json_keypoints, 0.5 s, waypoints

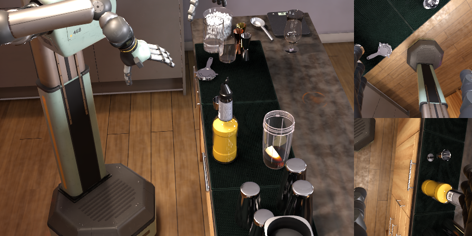R 543 -89 352, -3 50 -87, 50 76 41, 126, tips 0 -75 145, 23 74 147, 0 74 147, -23 74 147. L 515 221 431, 0 0 -100, 0 -100 0, 126, tips 0 76 145, 23 -74 147, 0 -74 147, -23 -74 147. Camera 1605 -1044 1323, -54 55 -64, 73 68 -4
{"right": {"points": [546.2, -148.3, 455.8, 505.8, -144.2, 321.3, 579.5, -33.6, 382.0], "thumb": [0.0, -75.4, 145.1], "index": [23.0, 73.7, 146.7], "middle": [0.0, 73.7, 146.7], "ring": [-23.0, 73.7, 146.7]}, "left": {"points": [514.8, 221.0, 550.7, 514.7, 147.8, 430.8, 514.7, 293.9, 430.6], "thumb": [0.0, 75.7, 144.9], "index": [23.0, -74.1, 146.5], "middle": [0.0, -74.1, 146.5], "ring": [-23.0, -74.1, 146.5]}}

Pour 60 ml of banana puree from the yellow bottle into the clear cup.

{"right": {"points": [556.4, -165.0, 366.7, 512.5, -114.3, 243.3, 615.7, -46.1, 321.0], "thumb": [0.0, -75.3, 145.1], "index": [23.0, 73.6, 146.8], "middle": [0.0, 73.6, 146.8], "ring": [-23.0, 73.6, 146.8]}, "left": {"points": [514.8, 220.9, 550.6, 514.8, 147.6, 430.8, 514.8, 293.7, 430.5]}}
